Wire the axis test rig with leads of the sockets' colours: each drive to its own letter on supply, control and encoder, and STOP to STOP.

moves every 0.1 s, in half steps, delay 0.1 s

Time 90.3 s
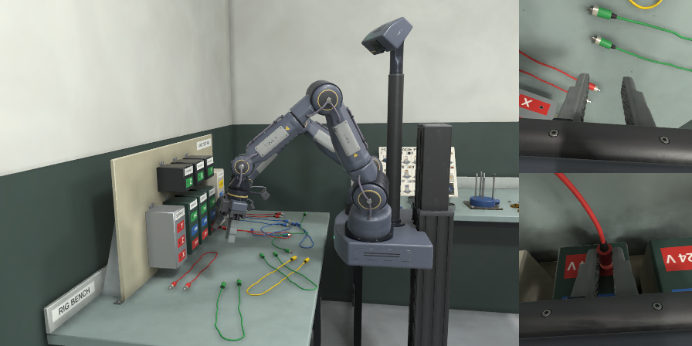C509 R451625678451586510480500402014e537522687 L474605572480598495524500403034e548498574

hold
hold
hold
hold
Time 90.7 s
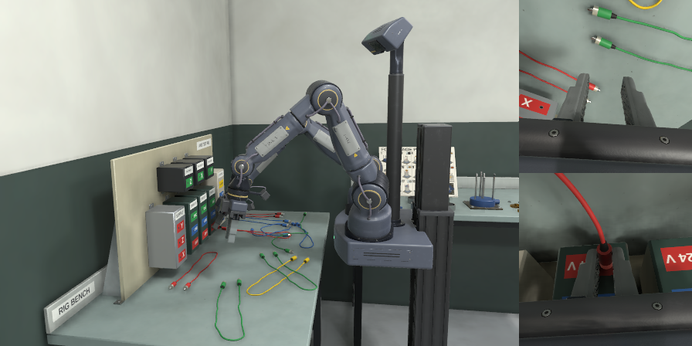C509 R451625678451586510480500402014e537522687 L474605572480598495524500403034e548498574

hold
hold
hold
hold
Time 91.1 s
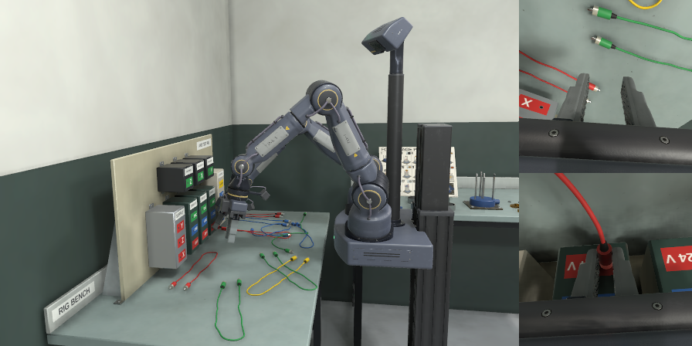C509 R451625678451586510480500402014e537522687 L474605572480598495524500403034e548498574

hold
hold
hold
hold
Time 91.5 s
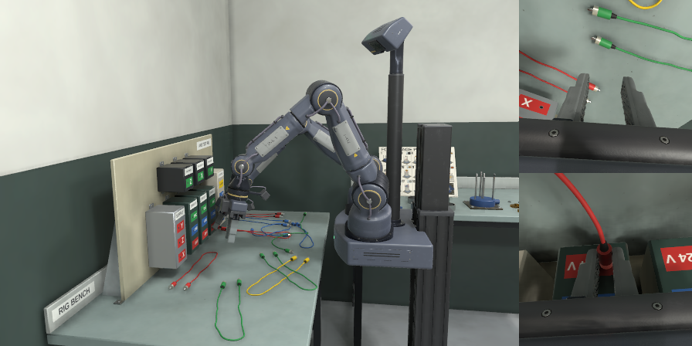C509 R451625678451586510480500402014e537522687 L474605572480598495524500403034e548497574

hold
hold
hold
hold
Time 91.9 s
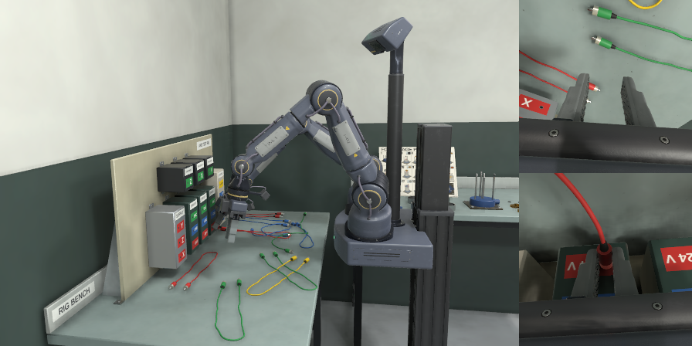C509 R451625678451586510480500402014e537522687 L474605572480598495524500403034e548498574

hold
hold
R504496501500500500521
hold
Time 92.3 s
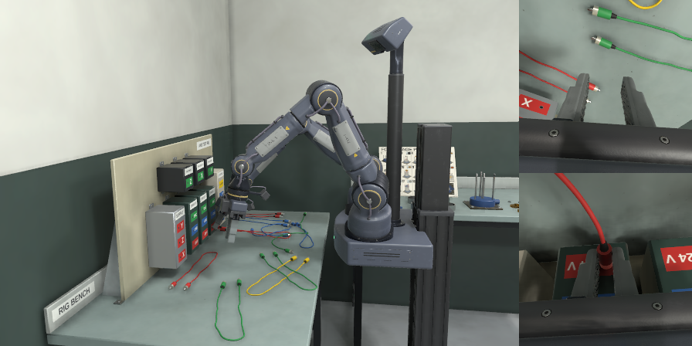C509 R451625678451586510480500402014e537522687 L474605572480598495524500403034e548498574

hold
hold
hold
R503500501
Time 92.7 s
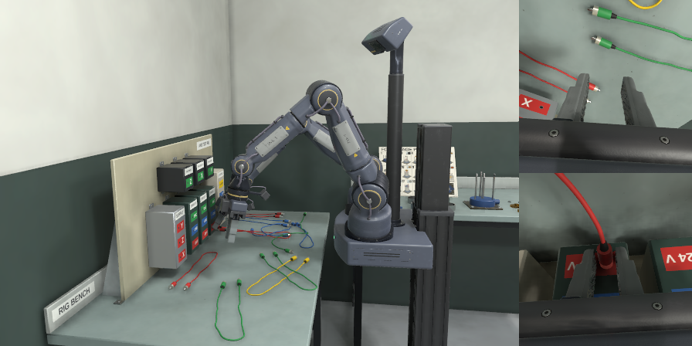C509 R452625678451586510480500402034e537521687 L475605572480598495524500403034e548497574

R503498501 L499502503500500500513
R519472500499502498500 L480514504499490503500
R540444500499504496500 L458530505498476507500
R567432519498508494500 L433550508497462509500
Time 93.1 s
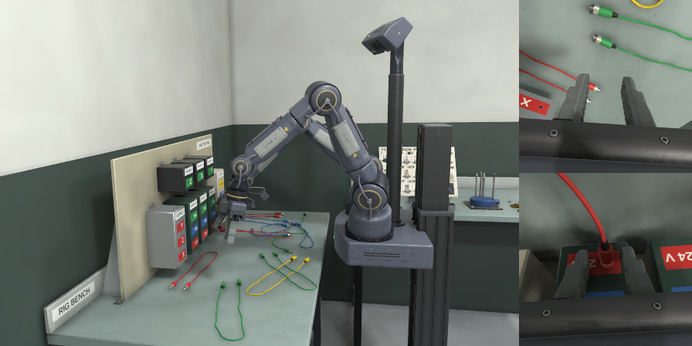C509 R454621678452587510479500402035e541516688 L471607572479598493529500404045e542500577

R587438544498512492500 L418562511495454512500
R599458570497516490500 L414564512493452513500
R602480585496516489500 L419560509492454513500
R599490595496516487500 L433550508493462511500
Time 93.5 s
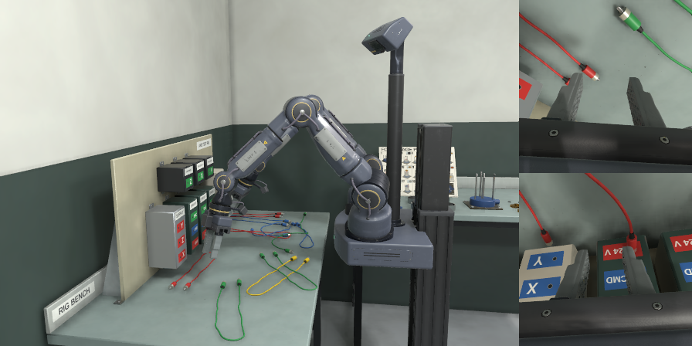C509 R473610688458590513470500404035e556503697 L454620574476595482559500419047e524514593

R594490601496516487500 L450536507494472508500
R588490607496518487500 L474518504497484505500
R581490611496518489500 L492504502
R572490616496518487500 L500498500
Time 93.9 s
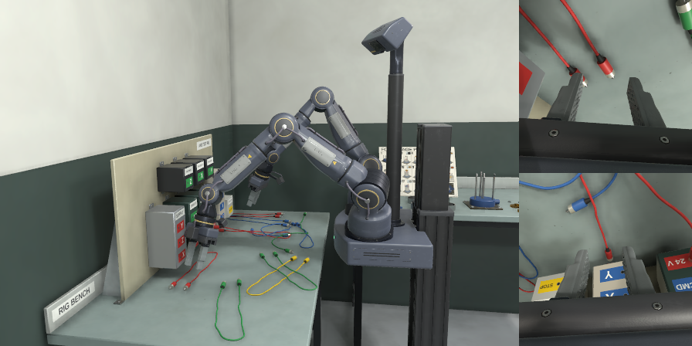C509 R492608710467594514459499409035e569498710 L445627575476593474573500431047e519522599

R564490618494518487500
R554490619494518487500
R548488615495518489500
R539488599495516491500
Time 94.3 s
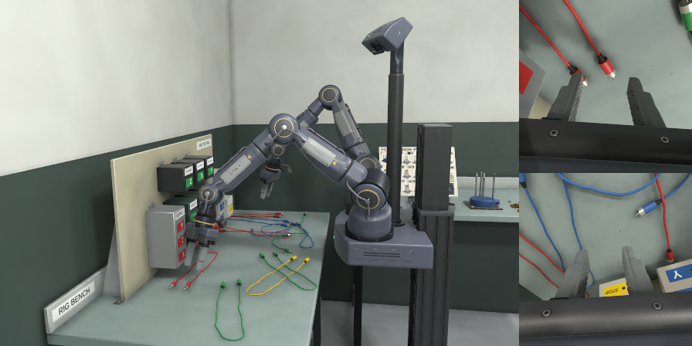C509 R503606732477596514449500414035e576498719 L444627575475593474572500431047e519522599

R528492575496512493500
R516494543
R507498515499502498500
hold
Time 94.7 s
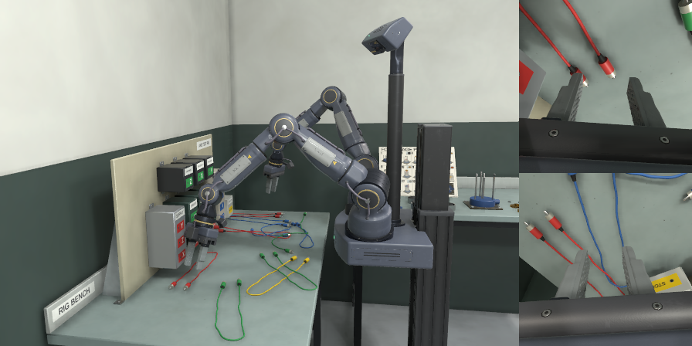C509 R510605749483598512441500419035e579499725 L444627575475593474572500431047e519522599

hold
hold
hold
hold
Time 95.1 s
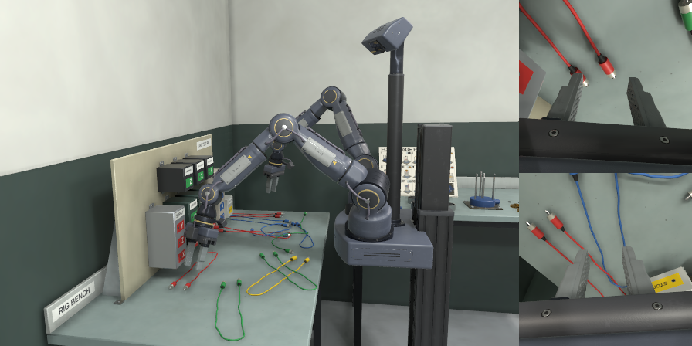C509 R510605749483598512441500419035e579499725 L444627575475593474572500431047e519522599

hold
hold
hold
hold
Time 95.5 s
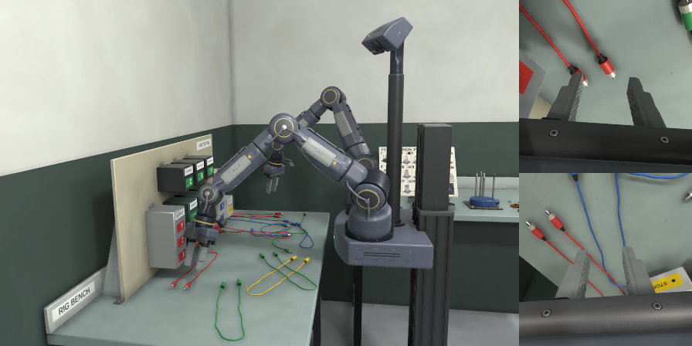C509 R510605749483598512441500419035e579499724 L444627575475593474572500431047e519522599

hold
L501502497
L497520490
L493540483500502500500
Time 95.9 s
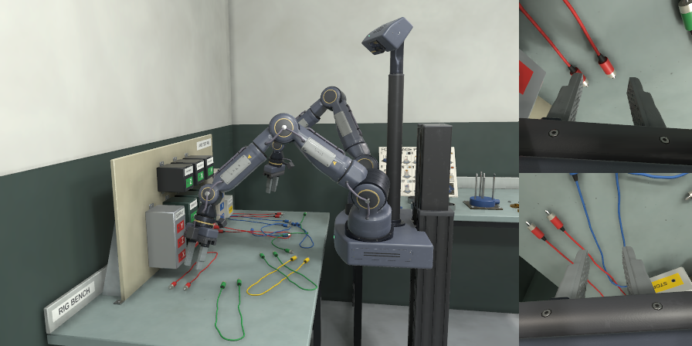C509 R510605749483598512441500419035e579499724 L444628575475593474572500431047e518522599

L490548482
L491544484500502500500
L492538488
L493532490
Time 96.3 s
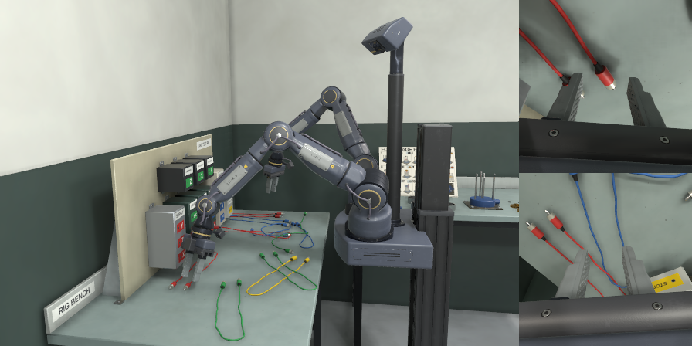C509 R510605749483598512441500419035e579499724 L442638571475593475571500430047e513530597

L496518495
hold
R502498499
L501498497500500500460
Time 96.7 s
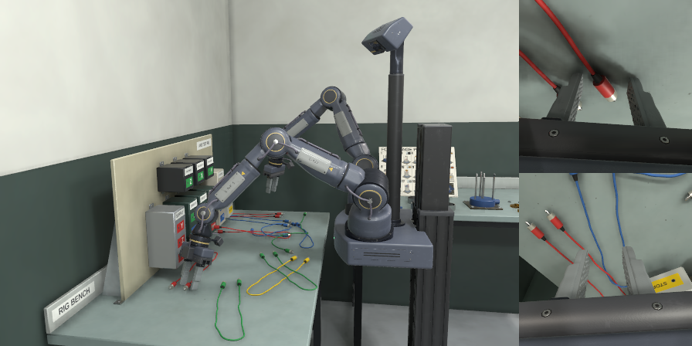C509 R510605749483598512441500419035e579499724 L441642571475593475571500430047e512533596

L501498497500500500460
L502498499500500500460
hold
L502498499500500500463
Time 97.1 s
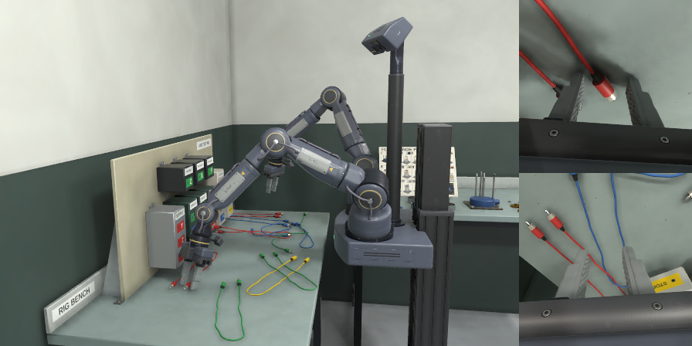C509 R510605749483598512441500419035e579499724 L441641571475594475571500430030e512533596

hold
hold
hold
hold
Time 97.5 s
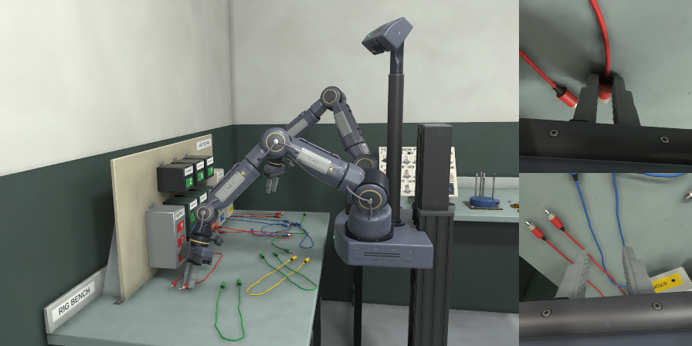C509 R510605749483598512441500419035e579499724 L441641571475594475571500430014e512532596

hold
hold
hold
hold
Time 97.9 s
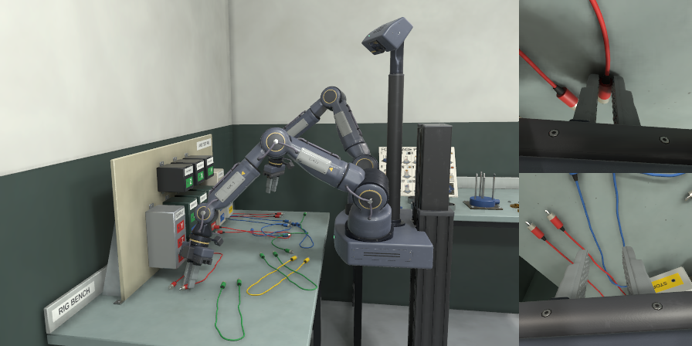C509 R510605749483598512441500419035e579499724 L441641571475594475571500430014e512532596

hold
hold
hold
hold
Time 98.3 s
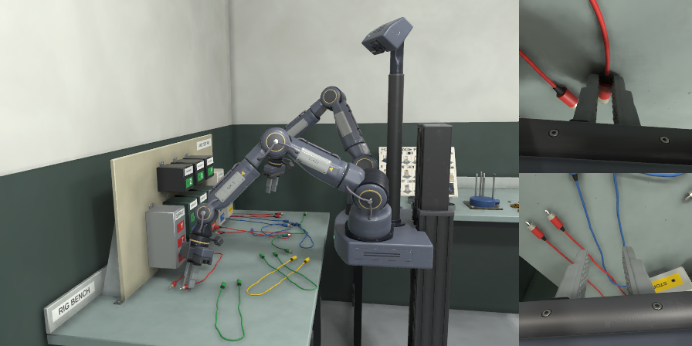C509 R510605749483598512441500419035e579499724 L441641571475594475571500430014e512532596

hold
hold
hold
hold
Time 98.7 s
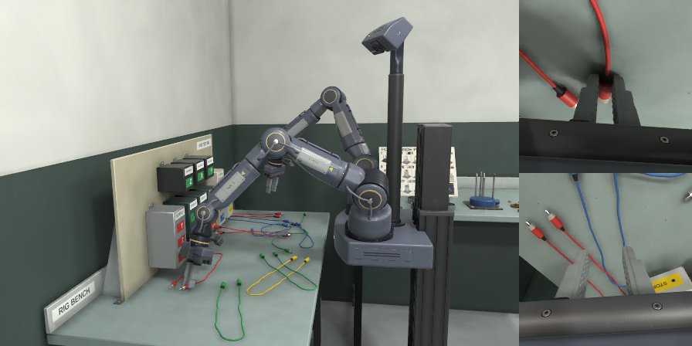C509 R510605749483598512441500419035e579499724 L441641570475594475571500430014e512532596

hold
hold
hold
hold
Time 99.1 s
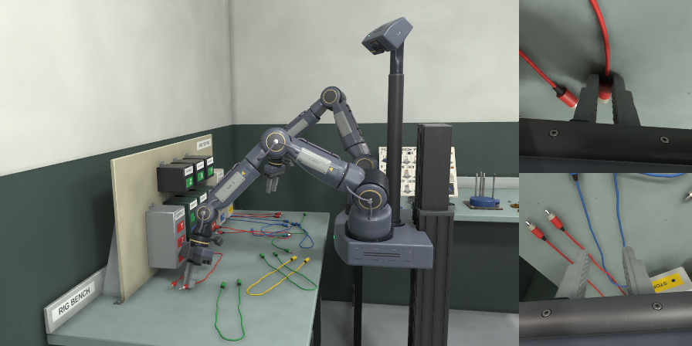C509 R510605749483598512441500419035e579499724 L441641570475593475571500430014e512532596

hold
hold
hold
hold
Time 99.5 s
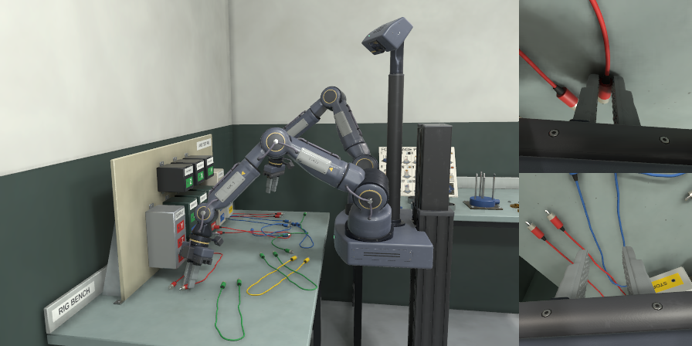C509 R510605749483598512441500419035e579499724 L441641570475593475571500430014e512532596

hold
hold
hold
L501472483500512500500
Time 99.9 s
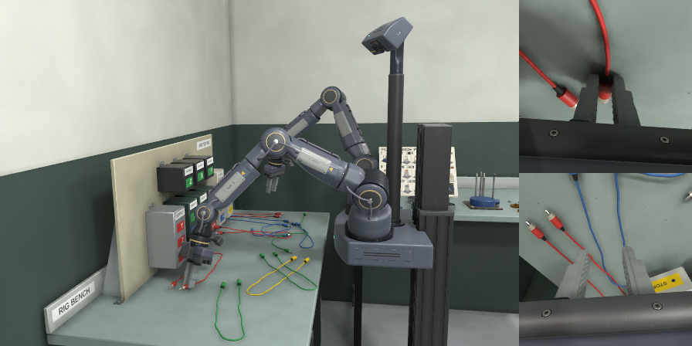C509 R510605749483598512441500419035e579499724 L441641570475593475571500430014e512532596

L503448461500524500500
L506458425500532500500
L513484402500540500500
L532488427501550502500
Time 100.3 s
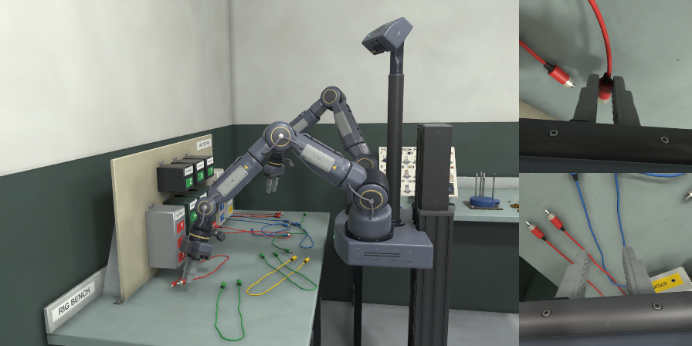C509 R510605749483598512441500419035e579499724 L441634562472593478560499420014e515527586

L551474476501558502500
L554462546500556500500
L547460596500548500500
L534464623500544500500
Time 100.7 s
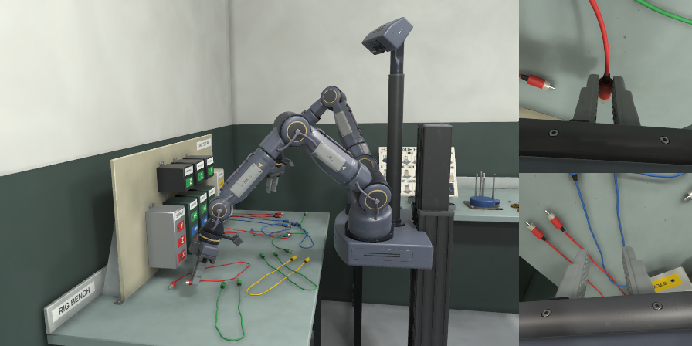C509 R510605749483598512441500419035e579499724 L450630556465593491525500403014e524518568

L522470623499542498500
L498482607499538498500
L474494586500532500500
L453506557501522502500
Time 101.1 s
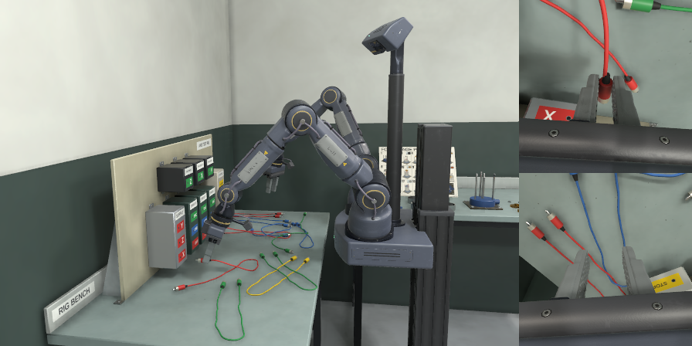C509 R510605749483598512441500419035e579499724 L453624584465594503490499400014e527513574

L449512531500514500500
L466508513502508499500
hold
L502498499
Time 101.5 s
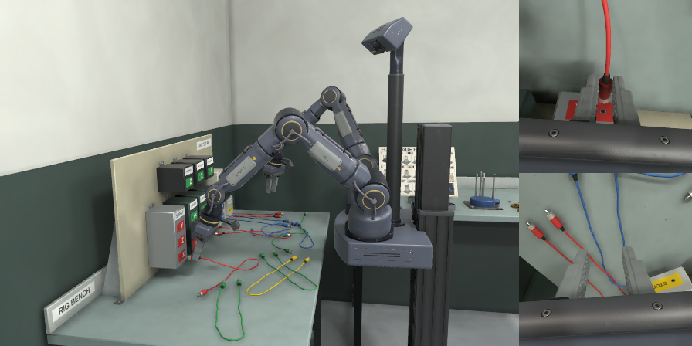C509 R509605749483598512441500419035e579499724 L444626590465594507480500402014e522518574

hold
hold
hold
hold
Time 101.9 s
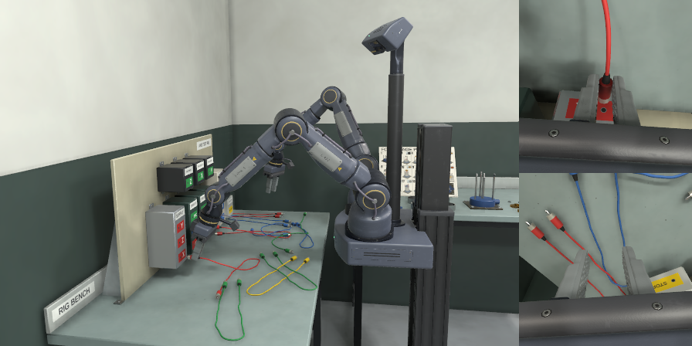C509 R510605749483598512441500419035e579499724 L444626590465593507480500402014e522518574

hold
hold
hold
L500498500
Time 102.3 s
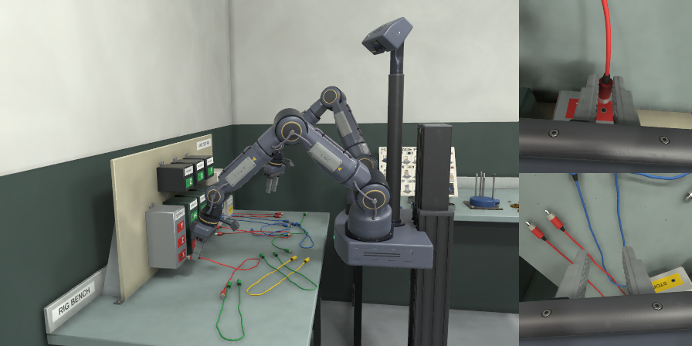C509 R510605749483598512441500419035e579499724 L445626590465593507481500402014e522518574

L490498501
L480498502
L475498501
L480498502
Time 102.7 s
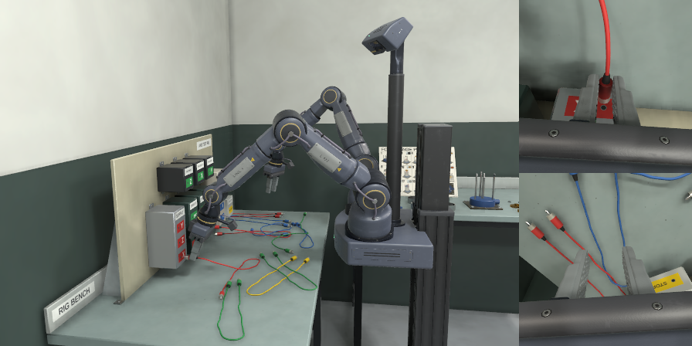C509 R510605749483598512441500419035e579499724 L442626591465594507480500402014e521520575

L482498503
L482498503
L480498504
L476498505
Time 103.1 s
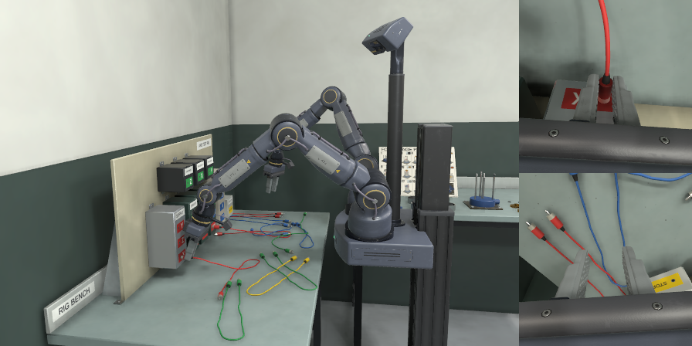C509 R510605749483598512441500419035e579499724 L438626591466594507481500402014e519523576

L480498504
hold
L494498500
L502498499
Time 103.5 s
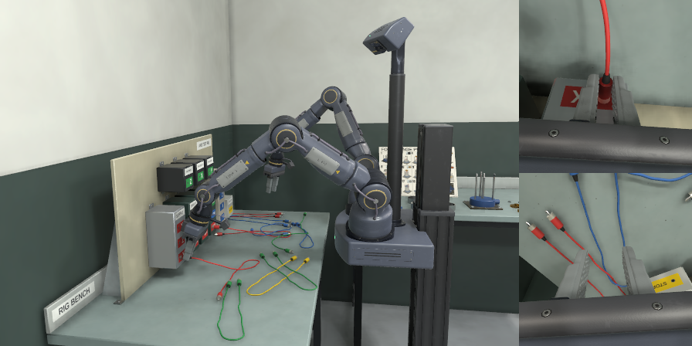C509 R510605749483598512441500419035e579499724 L437626591467594507481500402014e518523576

L504496499499500504500
hold
hold
hold
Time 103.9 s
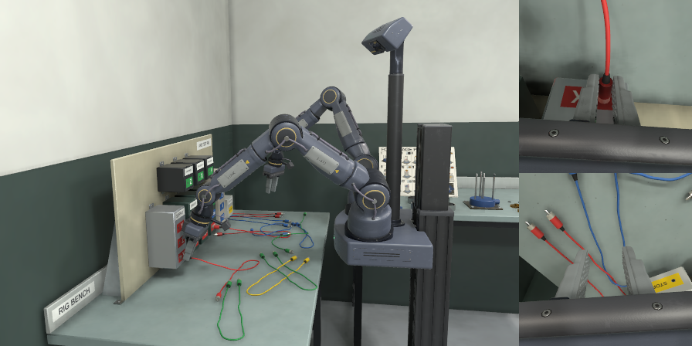C509 R509605749483598512441500419035e579499725 L437626591466594506481500402014e519522576

hold
hold
hold
hold
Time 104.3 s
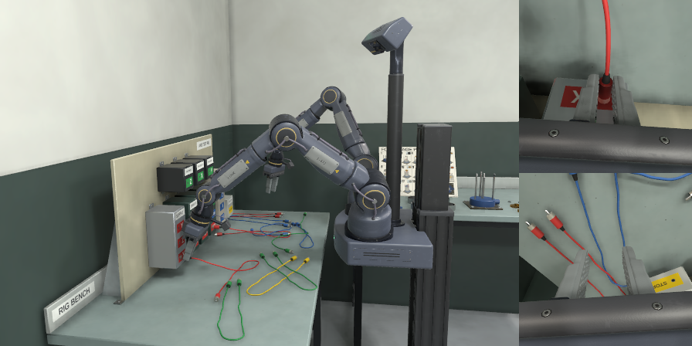C509 R510605749483598512441500419035e579499724 L437626591466594506481500402014e519522576

hold
hold
hold
hold
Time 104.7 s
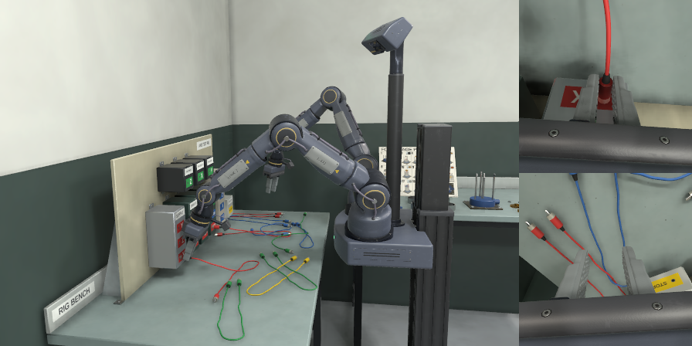C509 R510605749483598512441500419035e579499724 L437626591466594506481500402014e519522576

L504496499
hold
hold
hold
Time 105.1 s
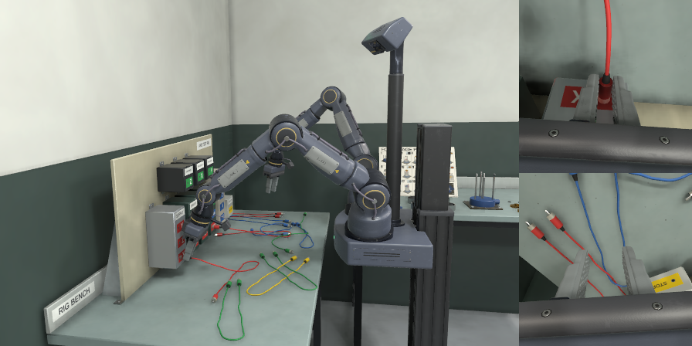C509 R510605749483598512441500419035e579499724 L437626591465594506481500402014e519522576

hold
hold
hold
hold
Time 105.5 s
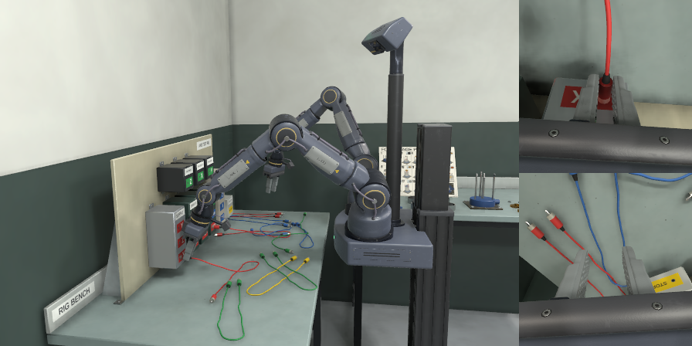C509 R510605749483598512441500419035e579499724 L437626591465594506481500402014e519522576

hold
hold
hold
hold
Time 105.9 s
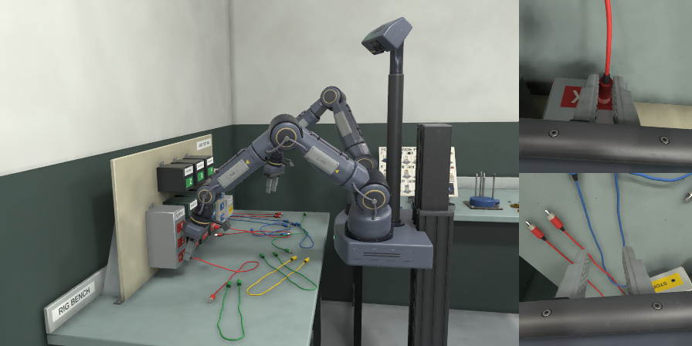C509 R510605749483598512441500419035e579499724 L437626591465594506481500402014e519522576

hold
hold
hold
hold
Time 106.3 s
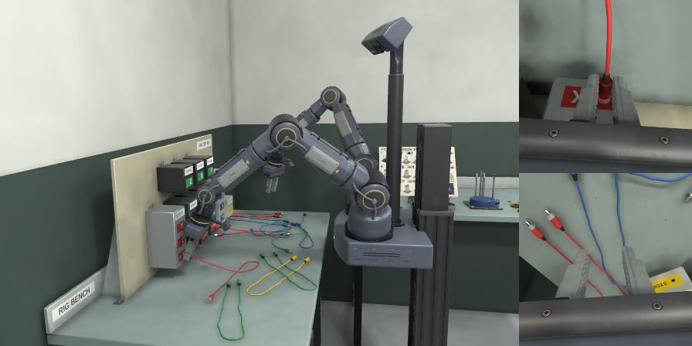C509 R510605749483598512441500419035e579499724 L437626591465594507481500402014e519522576

hold
hold
hold
hold
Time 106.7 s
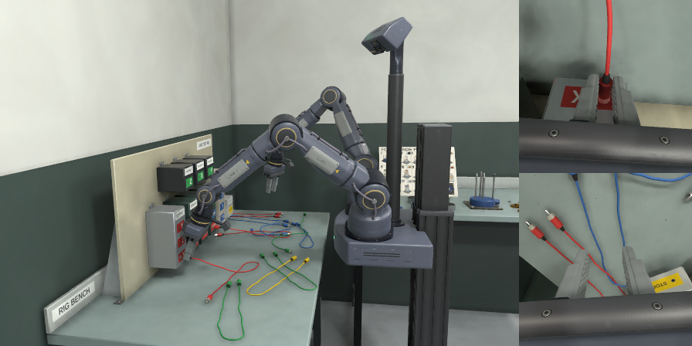C509 R510605749483598512441500419035e579499724 L437626591465594507481500402014e519522576

hold
hold
hold
L504496499500500500520
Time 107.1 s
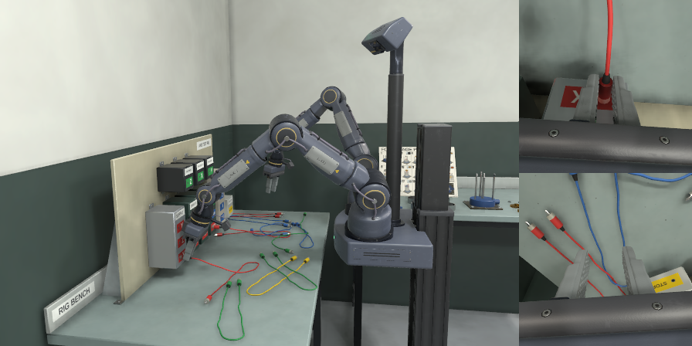C509 R510605749483598512441500419035e579499724 L437626591465594507481500402014e519522576

hold
hold
hold
L506496500
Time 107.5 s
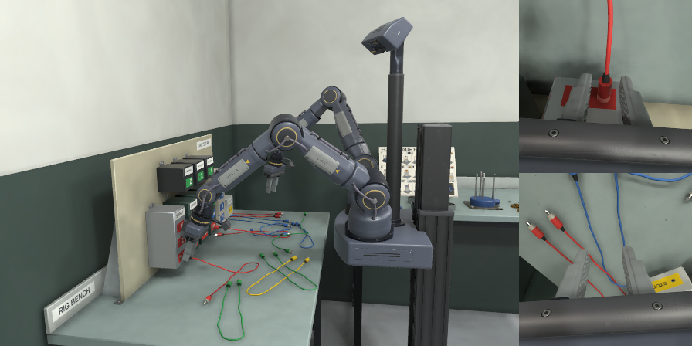C509 R510605749483598512441500419035e579499724 L438626591465594507481500402034e519522576

L524474495500494500500
L545448488500486500500
L563436472500468500500
L570444457500448500500
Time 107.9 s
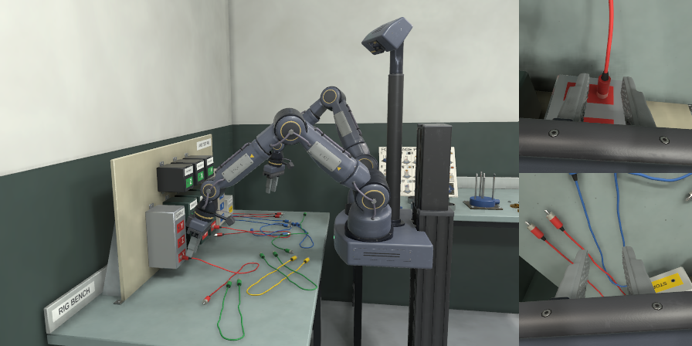C509 R510605749483598512441500419035e579499724 L444618589465593504488500401034e527512577

L554476443500432500500
L535510437499422498500
L525530433499420498500
L523534434500420500500
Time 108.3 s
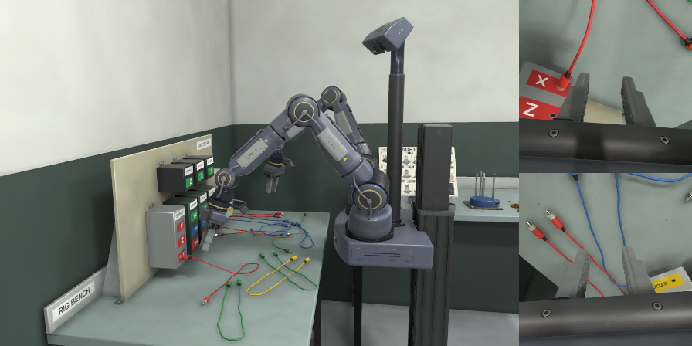C509 R510605749483598512441500419035e579499724 L454615579467594488533500405034e532507585

L525532433500420500500
L526530435500420500500e467532535
L527532437498420501500e467538527
L523528445498428501500e467540521
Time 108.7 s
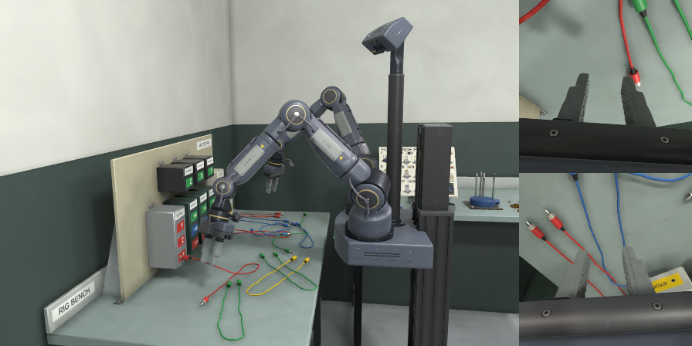C509 R510605749483598512441500419035e579499724 L459623563482594470585500447034e524514595

L520522456500442500500
L514514471500460500500
L509508482500480500500
L505502494
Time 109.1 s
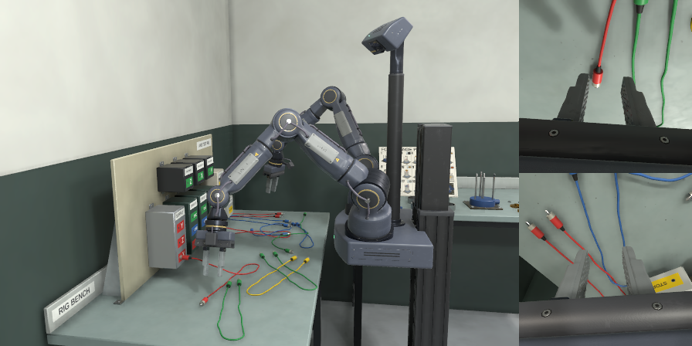C509 R510605749483598512441500419035e579499724 L463627555494593465598499483034e520520597

hold
hold
hold
hold
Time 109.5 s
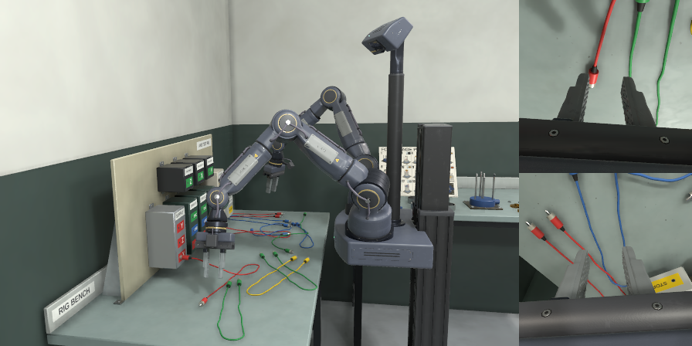C509 R510605749483598512441500419035e579499724 L463627554495593465599499483034e520519597

hold
hold
hold
hold
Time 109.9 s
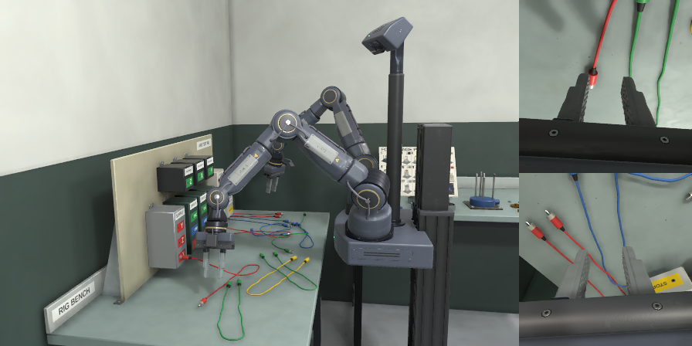C509 R510605749483598512441500419035e579499724 L463627554494593465599499483034e520519597

hold
hold
L484514476500508500500
L469530453501516502500
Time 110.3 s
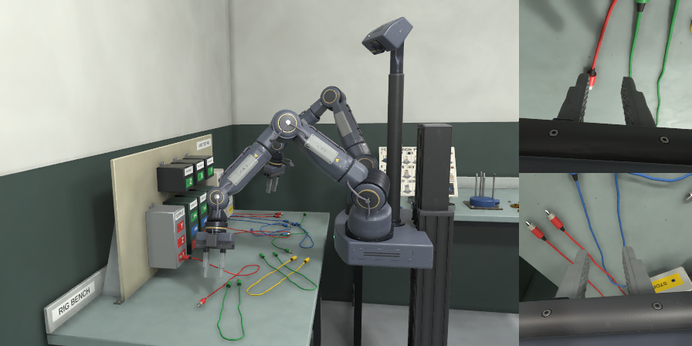C509 R510605749483598512441500419035e579499724 L462628554494593465598499482034e519521596

L472540450501514502500
L482544464500510500500
L490546476
L497542482
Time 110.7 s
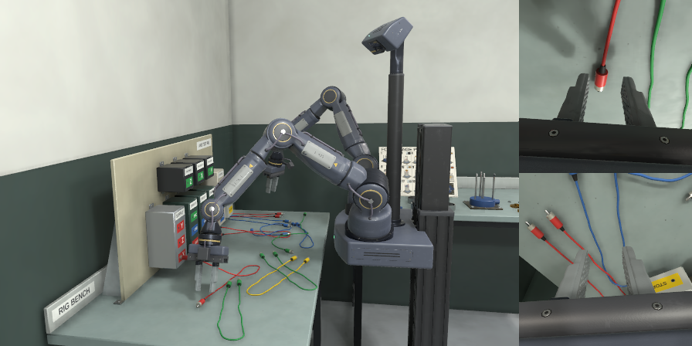C509 R510605749483598512441500419035e579499724 L457636545491593466596499474034e515527590

L499524490
hold
hold
L502500499499500503466
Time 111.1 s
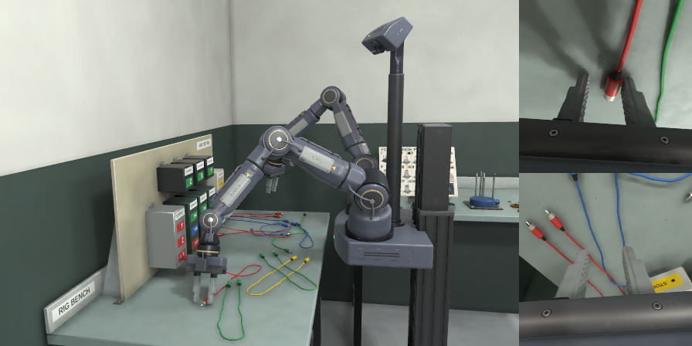C509 R510605749483598512441500419035e579499724 L456641543491593466596499473034e512531588

hold
L503498501500500500500
hold
L502498499
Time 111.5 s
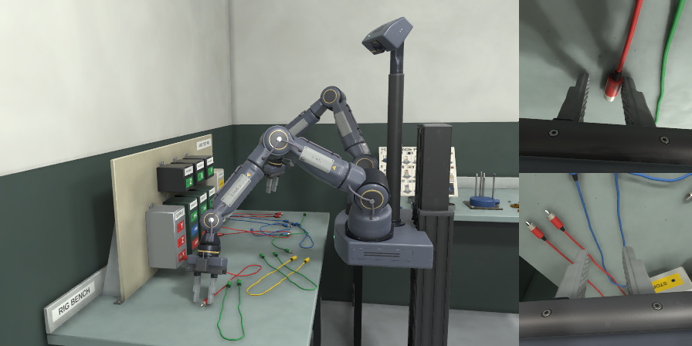C509 R510605749483598512441500419035e579499724 L456642543490593465596500473034e512531588

hold
hold
hold
hold
